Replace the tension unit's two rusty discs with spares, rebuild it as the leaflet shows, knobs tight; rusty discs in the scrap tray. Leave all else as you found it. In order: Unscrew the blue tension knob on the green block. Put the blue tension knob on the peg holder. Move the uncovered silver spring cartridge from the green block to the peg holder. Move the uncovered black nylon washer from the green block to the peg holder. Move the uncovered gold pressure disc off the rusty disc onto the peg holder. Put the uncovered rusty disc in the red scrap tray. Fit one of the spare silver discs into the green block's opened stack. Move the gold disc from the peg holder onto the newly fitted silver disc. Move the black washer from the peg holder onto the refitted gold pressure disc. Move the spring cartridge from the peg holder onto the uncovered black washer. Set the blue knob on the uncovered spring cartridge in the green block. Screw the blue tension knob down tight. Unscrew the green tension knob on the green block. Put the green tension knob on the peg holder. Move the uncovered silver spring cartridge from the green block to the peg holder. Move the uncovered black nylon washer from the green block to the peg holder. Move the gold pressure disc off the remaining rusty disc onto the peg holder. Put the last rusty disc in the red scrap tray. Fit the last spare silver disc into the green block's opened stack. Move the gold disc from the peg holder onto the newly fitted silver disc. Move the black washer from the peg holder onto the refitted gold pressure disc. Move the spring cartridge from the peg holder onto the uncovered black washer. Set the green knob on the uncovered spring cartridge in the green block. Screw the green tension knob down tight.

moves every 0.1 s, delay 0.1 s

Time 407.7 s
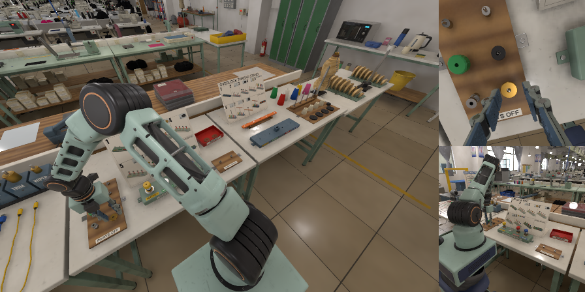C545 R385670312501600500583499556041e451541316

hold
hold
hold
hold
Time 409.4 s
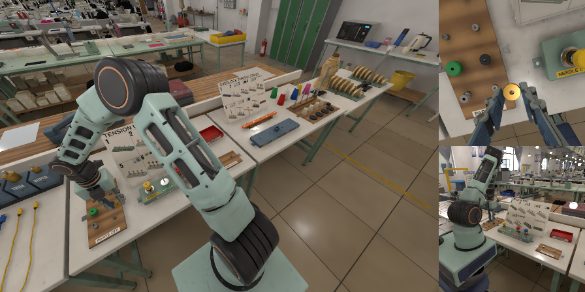C545 R397653323499600500583501556031e468527319

R540483535500500499500e534484506
R541489535e532488506
R541496536e528492507
R539502534e524496509
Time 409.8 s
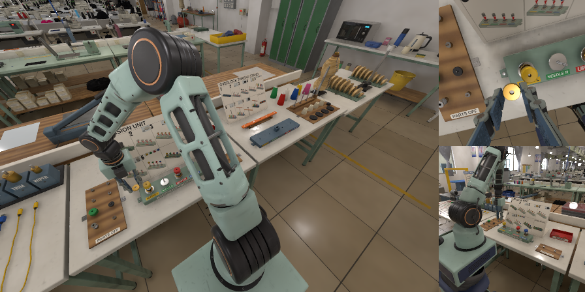C545 R415646338499600500583501556031e483520322

R534509530e518500510
R530514526e513503511
R522514519e508505510
R513511512e504504507
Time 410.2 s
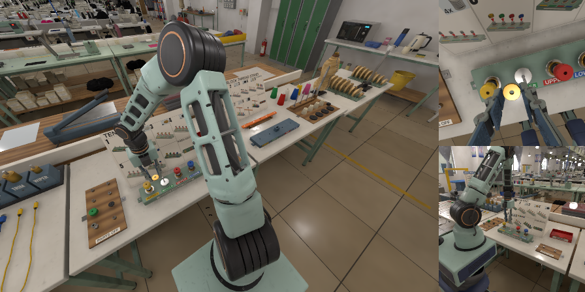C545 R429651351500600499583501556031e490522326

R506506505e501503503
R502502501
hold
R500500500
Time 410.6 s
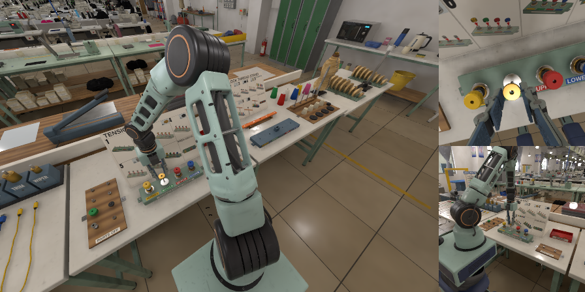C545 R431653353500600500583500556031e490522327

hold
R500501500
R500502500
R500507499
R500513499
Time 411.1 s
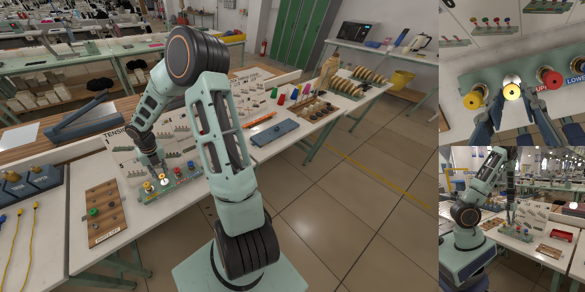C545 R431654353500600500583500556031e490523328

R500519500
R500522501
R500519500
R500514500
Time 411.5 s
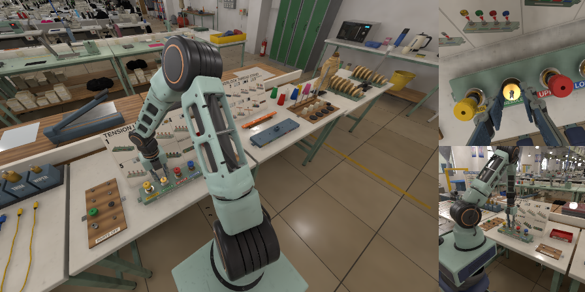C545 R431663353500600499583500556031e486527331

R501508500
hold
hold
R500500500
hold
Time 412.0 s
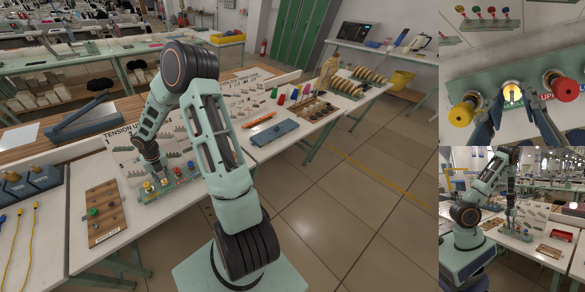C545 R431664353500600500583500556031e485528331

hold
hold
R500500500500500500510
hold
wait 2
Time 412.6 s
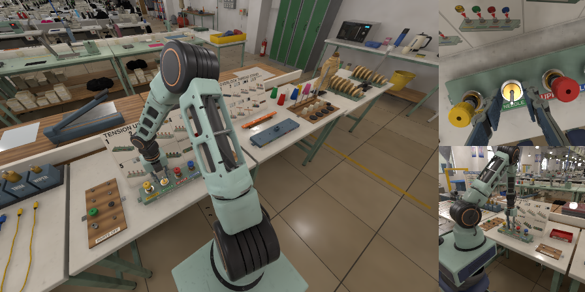C545 R431664353500600500583500556041e485528331

R500498500
R500489500
R499478499
R495468498
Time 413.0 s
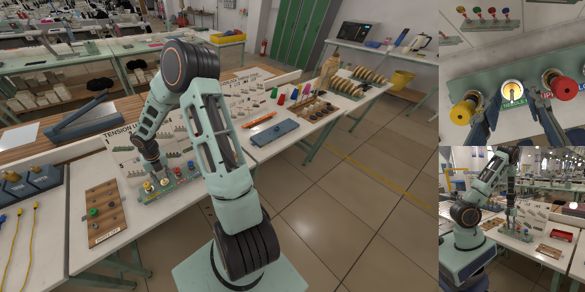C545 R431661353500600500583500556041e487525329

R488465494
R478470490
R468478485500500500493
R459487482
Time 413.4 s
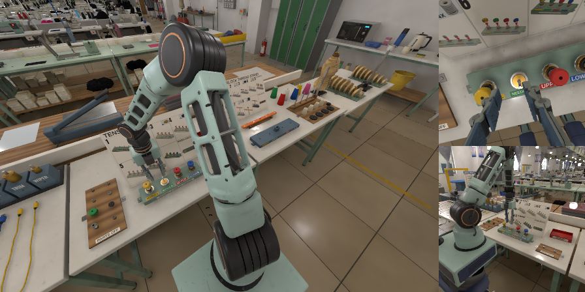C545 R426649350500600500583500556041e488521325

R454496479
R452506478e468518502
R451513478e465523503
R453519479e463525501
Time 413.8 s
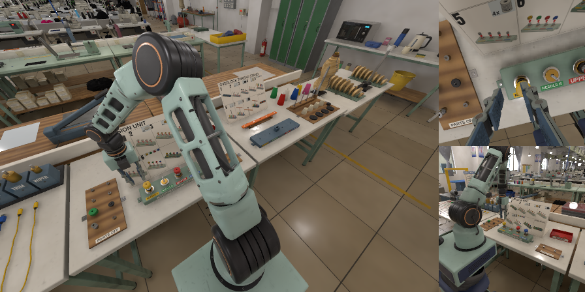C545 R404647340500600500583500556034e472528323

R455525479
R457530480
R460532482
R467532485
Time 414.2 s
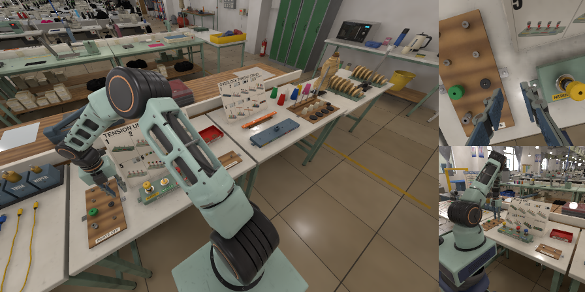C545 R385659331501600500583499556034e455542322

R474530489
R485524494
R495516498
R499508500500499501500
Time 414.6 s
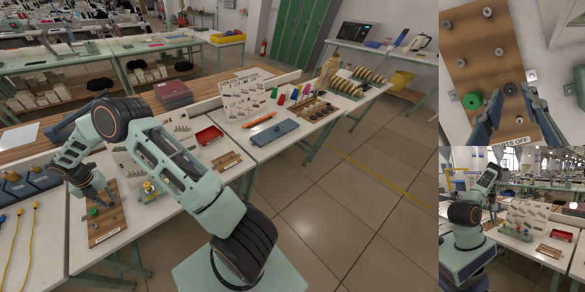C545 R375670327501600500583499556034e447551320

hold
hold
hold
R500500500500500500488
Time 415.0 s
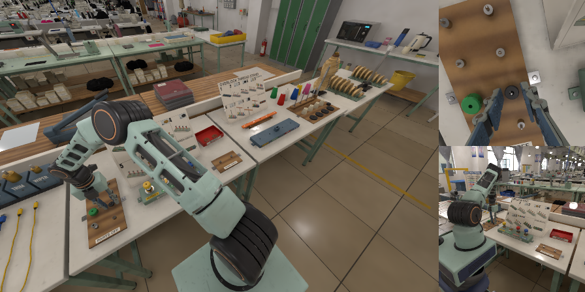C545 R375672327500600500583500556034e447551320

hold
hold
hold
R500497500
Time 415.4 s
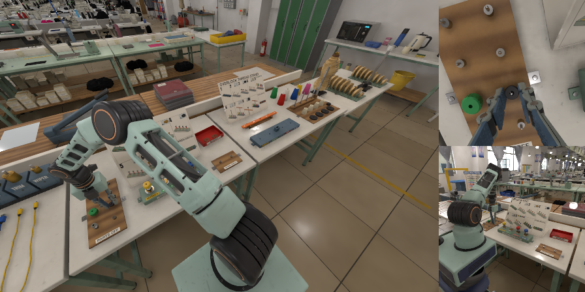C545 R375672327500600500583500556024e447551320

R500488500
R503478501
R513472505
R524470511e525473506
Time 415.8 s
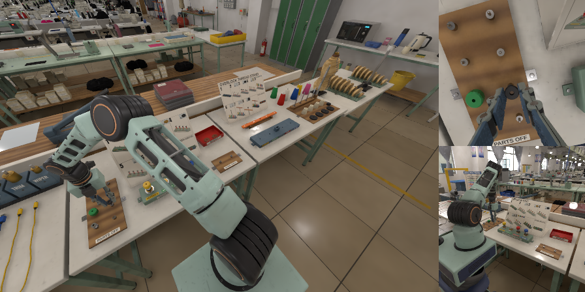C545 R377663328500600500583500556024e451545320

R534470516e532471509
R540472519
R544475520
R546479522
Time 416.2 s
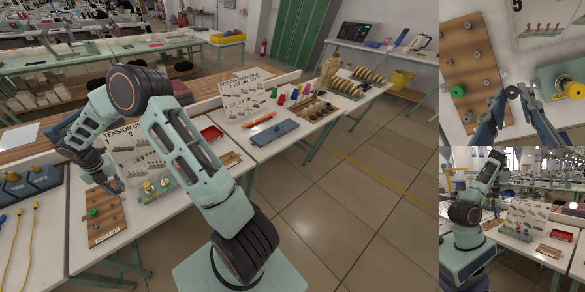C545 R394651336499600500583500556024e466531323

R549484523
R550490523
R549497523e533486504
R546503521e528492506
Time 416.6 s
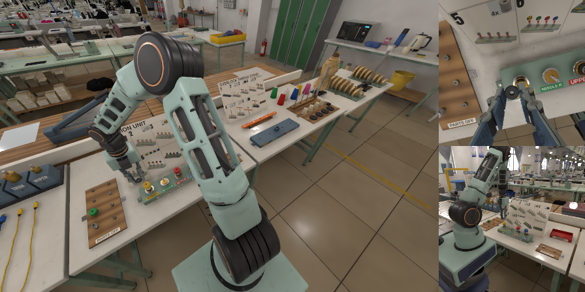C545 R416646346499600500583501556024e482522324

R540510519e521496506
R533515515e514500507
R522514510e508503507
R513511506
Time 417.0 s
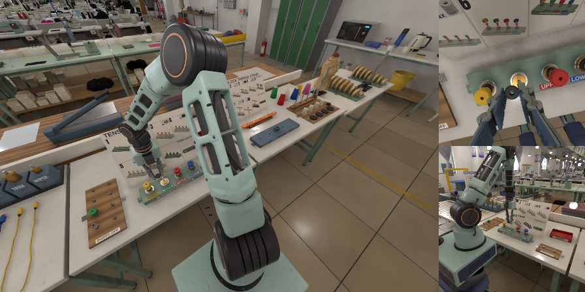C545 R430652352499600500583501556024e490522326

R506506503
hold
hold
R500501500
R500506500
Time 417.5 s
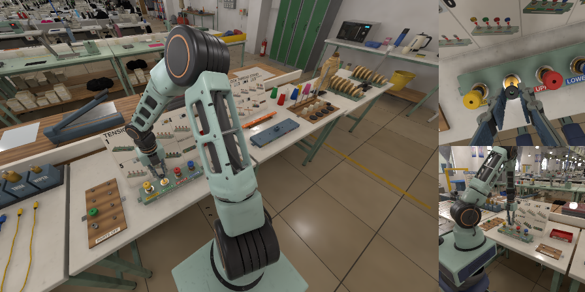C545 R432653353500600500583500556024e490522327

R500512499
R500518499
R499520500
R500518501
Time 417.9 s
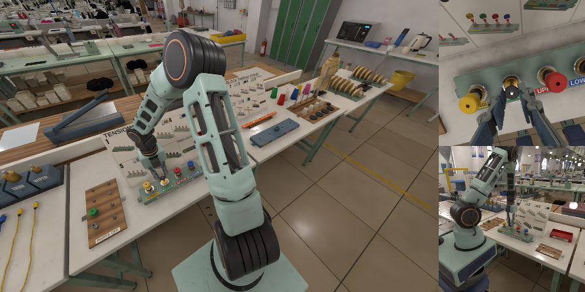C545 R432659353500600500583500556024e487526330

R499512500
R500506500
hold
hold
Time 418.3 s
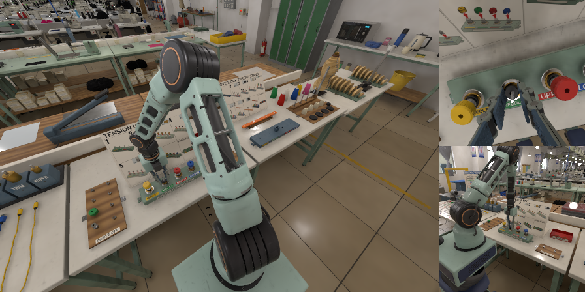C545 R431663353500600500583500556024e485527331

R500500500
hold
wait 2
R500500500500500500510
hold
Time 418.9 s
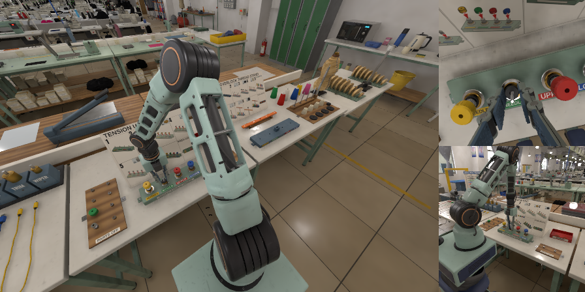C545 R431663353500600500583500556027e486527331

hold
hold
R500496500
R500486500
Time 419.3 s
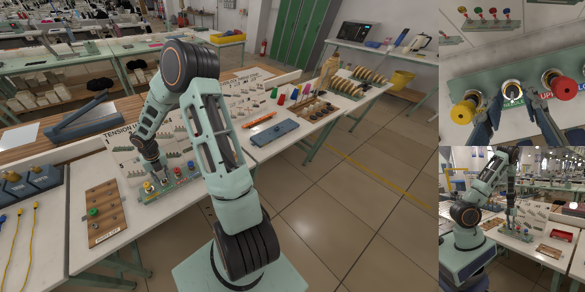C545 R431663353500600500583500556034e486527331

R499475499
R494466494
R484465487
R473471478
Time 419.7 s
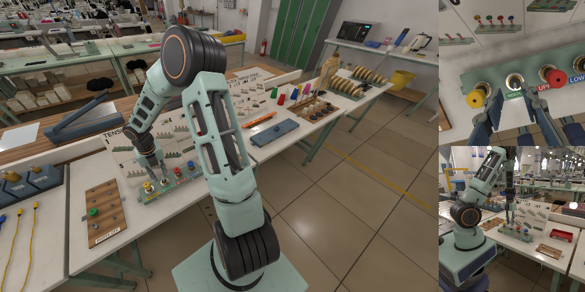C545 R428649350500600500583500556034e488520324

R465481471500500500494
R459493467
R457502465e472510496
R457507466
